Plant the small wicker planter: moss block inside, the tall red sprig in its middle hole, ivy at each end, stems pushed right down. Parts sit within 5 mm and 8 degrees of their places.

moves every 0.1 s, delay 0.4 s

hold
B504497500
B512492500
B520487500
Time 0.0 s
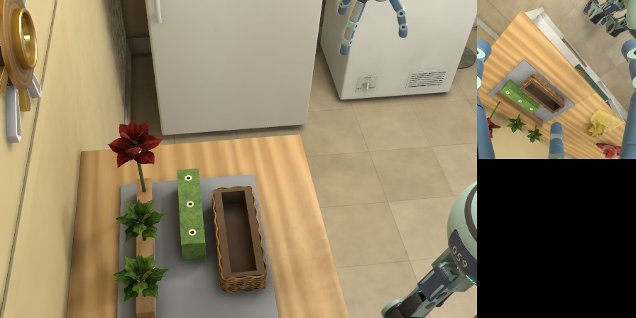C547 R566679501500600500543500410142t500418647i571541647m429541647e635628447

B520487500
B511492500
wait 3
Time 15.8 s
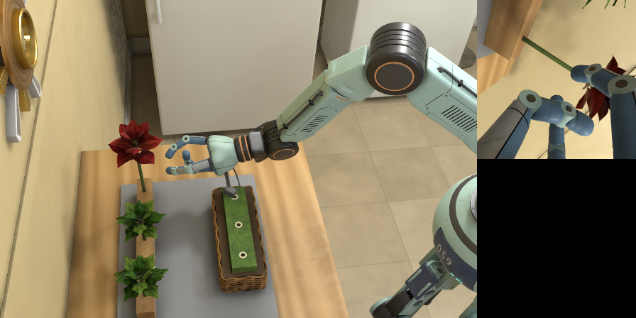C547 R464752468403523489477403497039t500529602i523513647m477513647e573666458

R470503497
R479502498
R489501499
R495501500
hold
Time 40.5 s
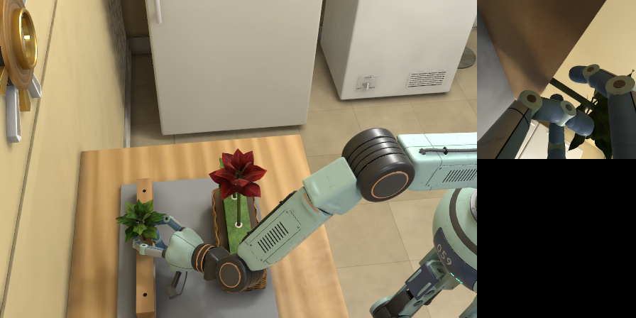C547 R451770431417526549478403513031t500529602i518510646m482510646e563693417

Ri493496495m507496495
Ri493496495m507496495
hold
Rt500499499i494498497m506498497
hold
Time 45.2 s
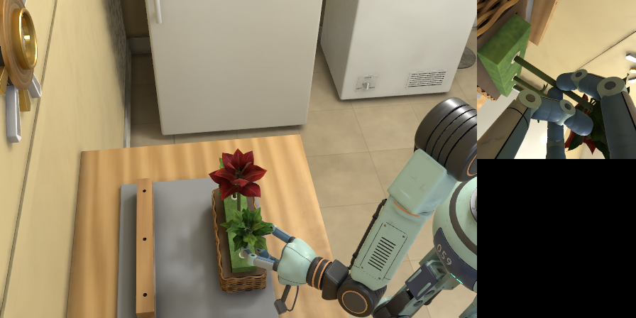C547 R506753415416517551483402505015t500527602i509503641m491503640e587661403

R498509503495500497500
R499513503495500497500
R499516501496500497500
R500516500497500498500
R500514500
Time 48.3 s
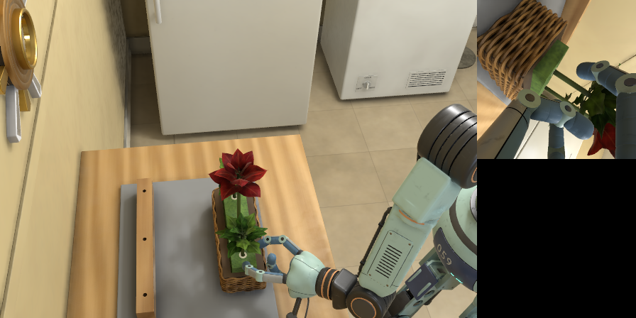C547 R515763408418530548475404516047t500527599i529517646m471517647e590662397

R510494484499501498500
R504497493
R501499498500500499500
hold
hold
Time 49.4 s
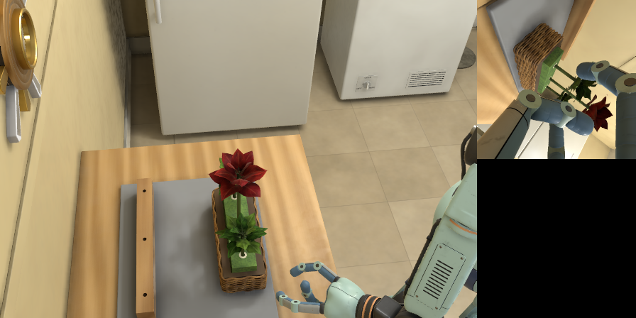C547 R528758390420537547468407519048t500529603i529517646m471517647e601656393

hold
hold
hold
hold
hold
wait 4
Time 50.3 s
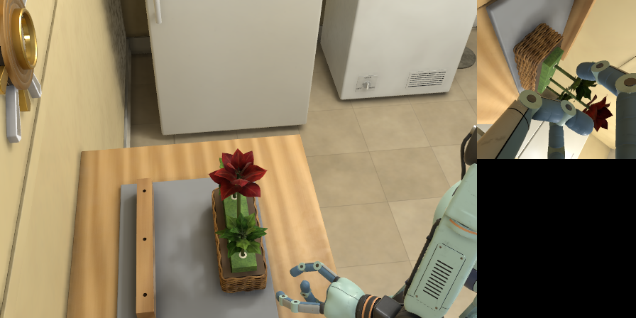C547 R528758391420537547468407519048t500529603i529517646m471517647e601656393

done
